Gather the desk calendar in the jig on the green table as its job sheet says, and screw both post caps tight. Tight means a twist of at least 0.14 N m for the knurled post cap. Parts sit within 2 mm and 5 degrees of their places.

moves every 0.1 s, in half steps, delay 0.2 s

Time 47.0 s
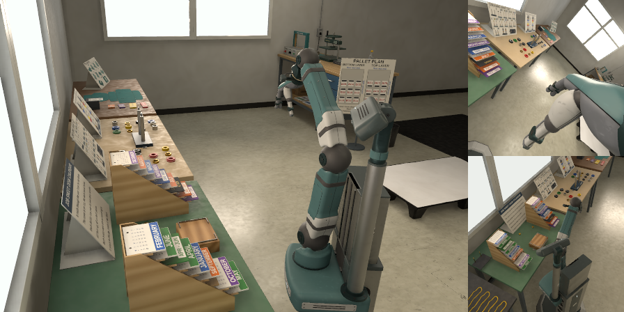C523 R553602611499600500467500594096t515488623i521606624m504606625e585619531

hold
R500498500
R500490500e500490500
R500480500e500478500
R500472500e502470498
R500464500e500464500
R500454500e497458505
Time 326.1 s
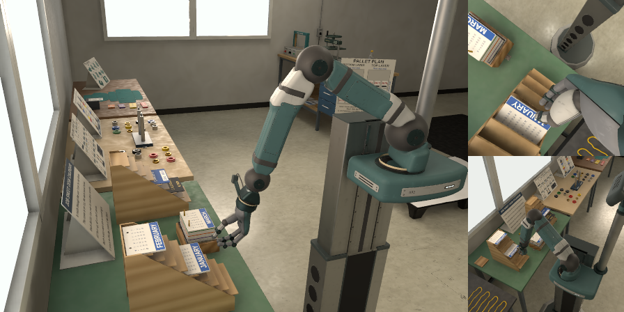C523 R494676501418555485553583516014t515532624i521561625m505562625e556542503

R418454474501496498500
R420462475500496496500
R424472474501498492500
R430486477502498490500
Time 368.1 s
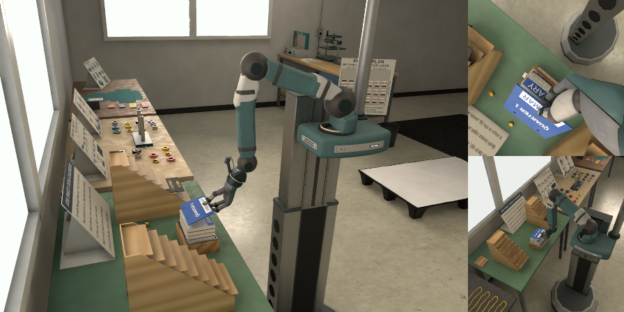C523 R479691579409537480534592518000t515541624i521554624m504553624e520557581

R500516500
R500510500
Rt500518492i500491497
hold
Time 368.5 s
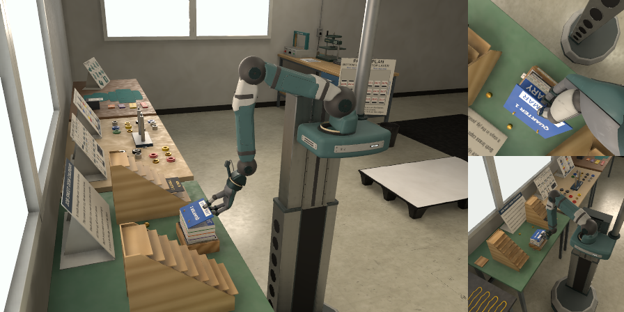C523 R479695579409537480534592518000t515541624i521554624m504553624e519560580

hold
R500500500499500497500t500509497i499496499m500497499
R500500500500500496500t501500500i499500500m500499500
R500500500501500494500t500498500i500502500m500502500
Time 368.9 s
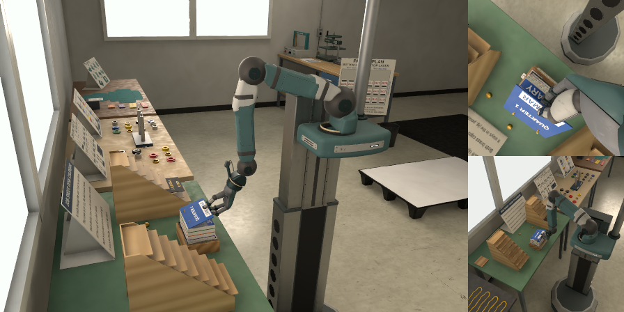C523 R479695579409538480534592518000t515541623i521553624m504553624e519561580

R500500500501500494500t500496500i500504500m500504500
R498502499501500492500t500496500i500505500m500505500
R500502500501500487500t500497500
R500502500501500487500
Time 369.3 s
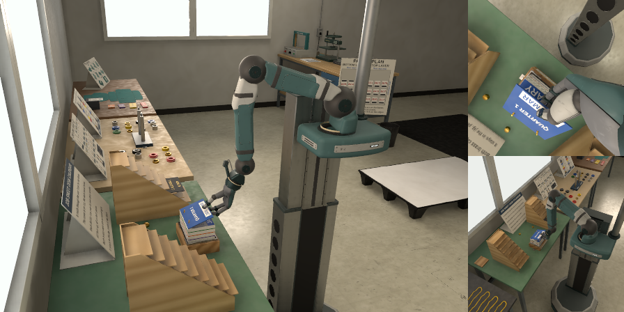C523 R479695579411541480538591518003t515538624i521556625m504555625e519560580

R499500502501500487500
R506500502501500487500
R513502505500502489500
R520504509501502492500
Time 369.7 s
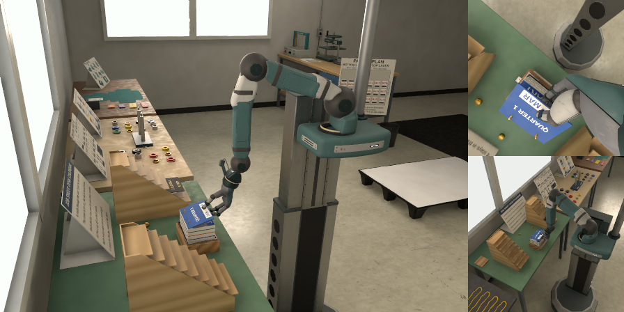C523 R479696579415549481546587519009t515535624i521560625m504559625e520558581

R528502510500502496500
R542494514499506497500i500499500
R555484519498508499500t500499500i500498500m500501500
R560478521499508502500t500498500i501500500m500502500
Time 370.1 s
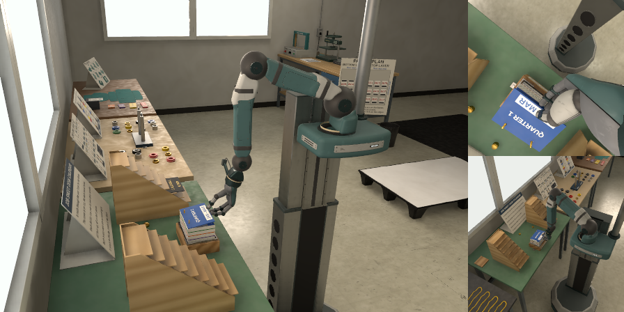C523 R484697581418554482552584518009t515535624i521560625m504559625e520556581

R557478520499506502500i500502500
R541482515499504502500t500498500
R524490510
R511496505
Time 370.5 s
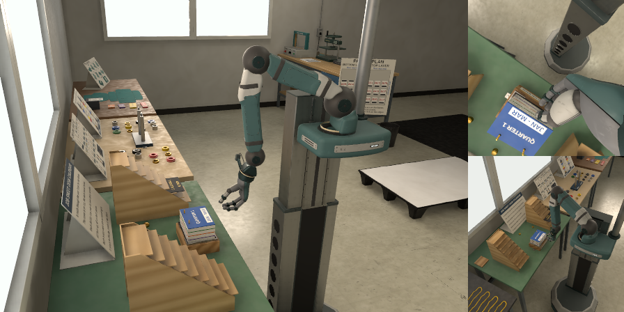C523 R497692585417554486552584514012t515533624i521560625m504561625e522552584

Rm500501500
hold
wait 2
B497500500
B490500500
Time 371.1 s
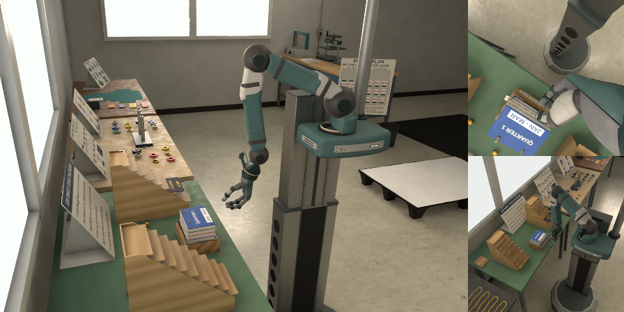C523 R499691586416553487552584514014t515533624i521561625m504562625e523551585

B478500500
B467500500
B457500499
B448500499
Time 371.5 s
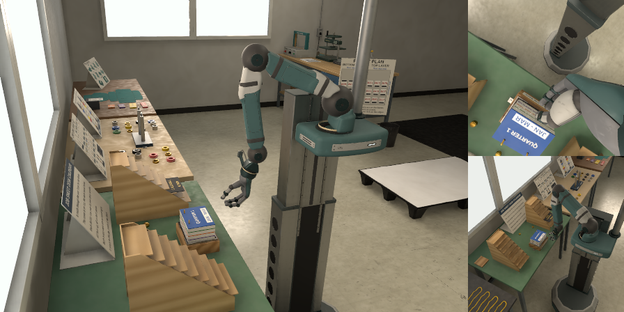C523 R497691592416553487552584514014t515533624i521561625m504562625e521551589

B441500499
B437500500
B436500499
B436500499
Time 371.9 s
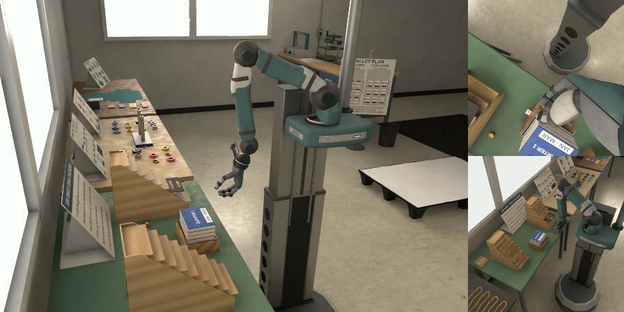C523 R489691614416553487552584514014t515533624i521561625m504562625e514551610

B437500499
B441500500
B448500500
B457500499
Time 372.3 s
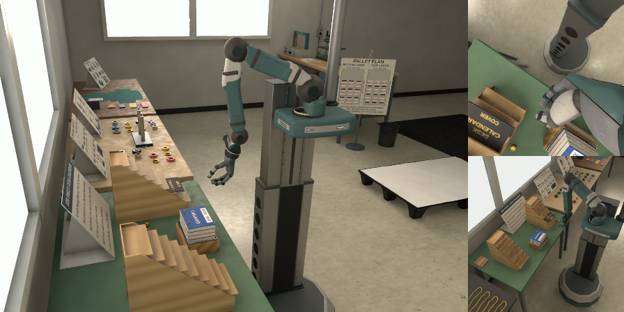C523 R480691641416553487552584514014t515533624i521561625m504562625e505551636

B467500499
B478500500
B489500500
hold
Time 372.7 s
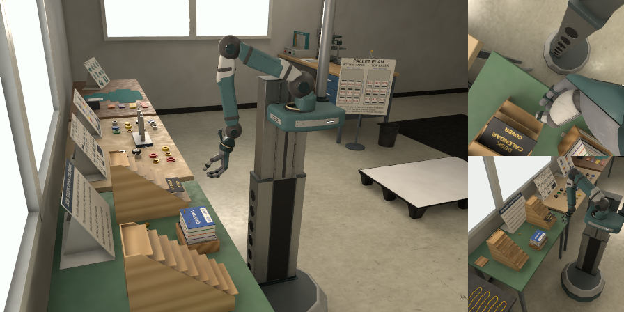C523 R474691658416553487552584514014t515533624i521561625m504562625e498551655

hold
hold
hold
hold
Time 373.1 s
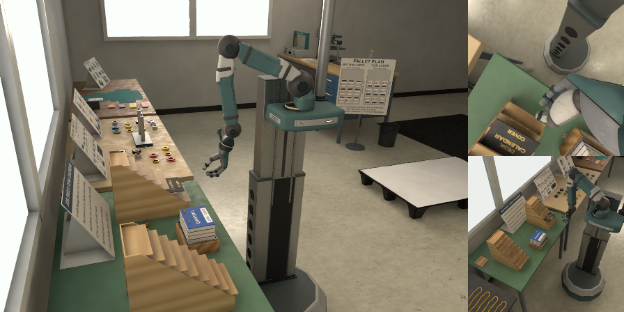C523 R474691659416553487552584514014t515533624i521561625m504562625e498551657

hold
R476516490501498498500
R449532481500496494500
R432538476500494489500
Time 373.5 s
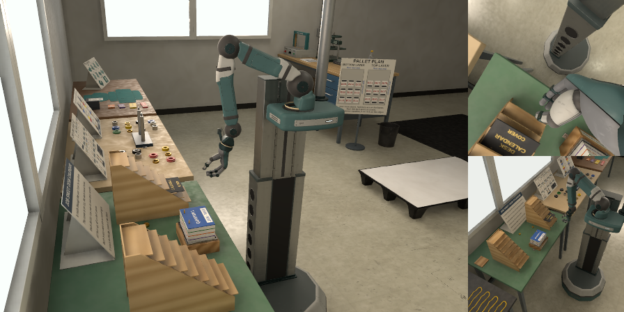C523 R473692659417554487552584514014t515533624i521561625m504562625e498551657

R425534473501494487500
R428526474501494487500
R438518478502496486500
R455510483500498489500
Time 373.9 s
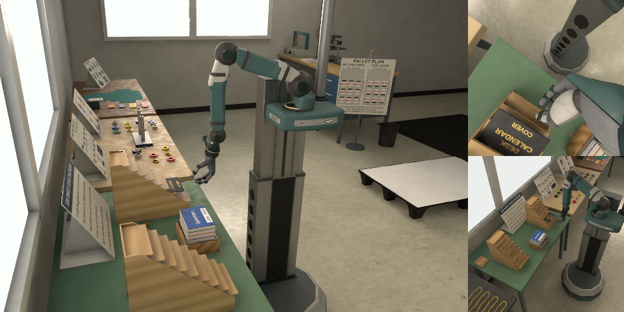C523 R459700653422560484558580517014t515532624i521561625m504562625e495557654

R472504488500498494500
R487500495
R496500498
R500500500500500500500
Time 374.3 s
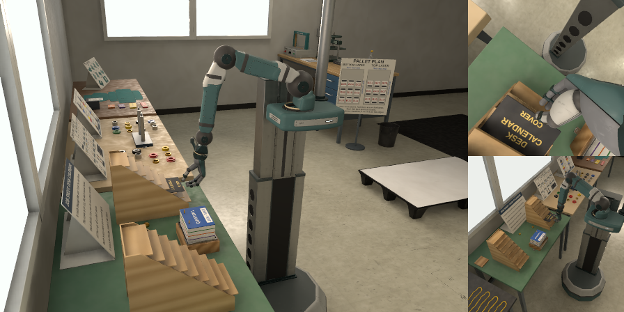C523 R450702650426565483563576519014t515532624i521561625m504562625e494560652

hold
hold
R490504498
R478508495
R474508494
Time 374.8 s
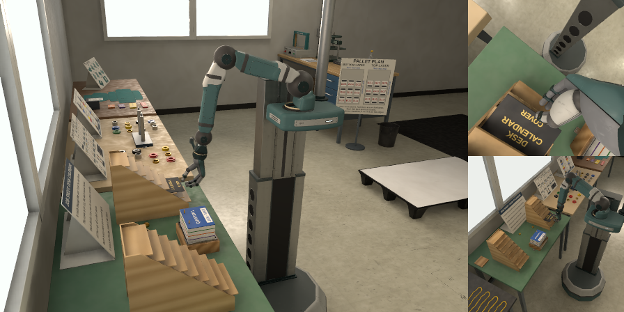C523 R450702650426565483563576519014t515532624i521561625m504562625e494561652

R477504493
R479500493500498500500
R481500494
R489500495
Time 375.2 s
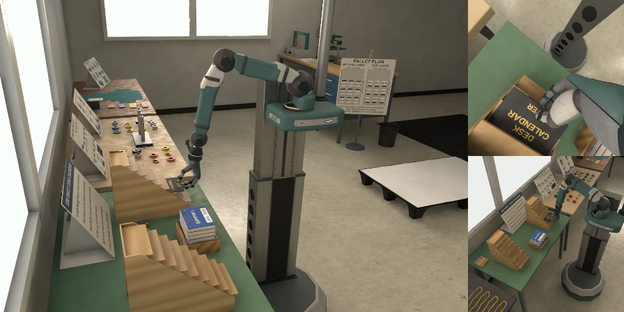C523 R444703649426565483563576519014t515532624i521561625m504562625e493563652

hold
hold
hold
Rt500503500i500497500m500496500
hold
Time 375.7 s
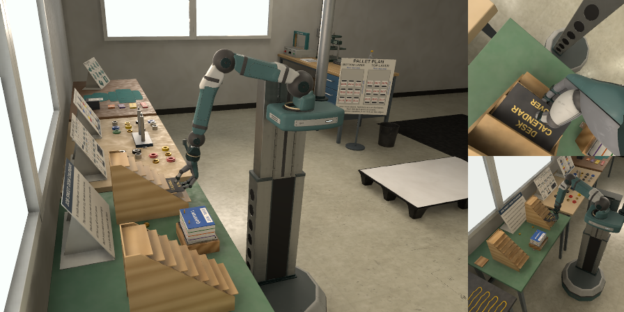C523 R442703648427565482563576519014t515532624i521561625m504562625e493564651

Ri500496500m500496500
Rt500503500i500496500m500495500
Ri500496500
Rt500503500i500499500m500495500
Rt500498500i500501500m500495500
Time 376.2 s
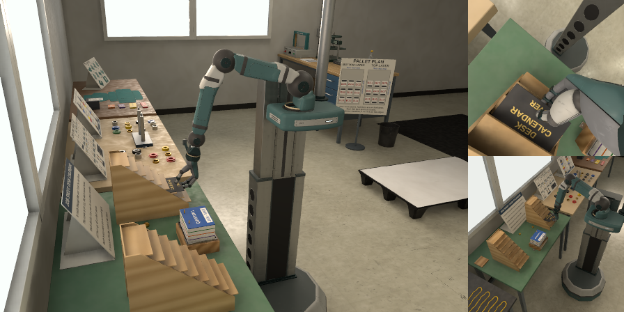C523 R442703648427566482563576519007t515535624i521557625m504557625e493564651

Rt501507498i500495498m500498499
Rt502515495i499490496m501497497
Rt502521492i499487495m501495496
R504500502500500504500t502519493
R511500505499502513500m500494497
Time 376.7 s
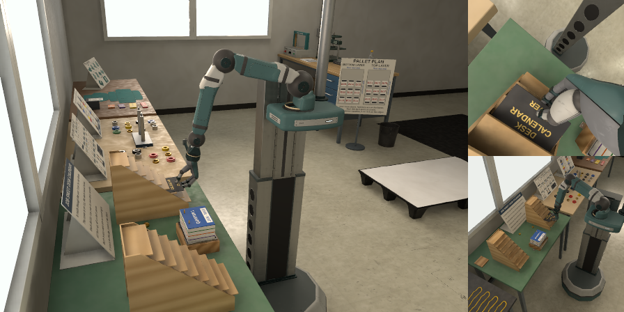C523 R442703648426565482563576519002t515538624i521555625m504554625e493564651

R515500506498502521500
R519502506497500527500
R521502507497500529500
R523500507497502529500
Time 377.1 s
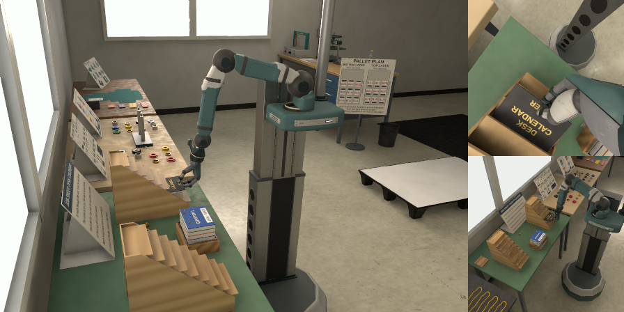C523 R444703649419556482553583517000t515539623i520554624m504554625e493564652

R524500510497502529500
R525502508497502529500
R528504510497502527500
R536502513497502527500
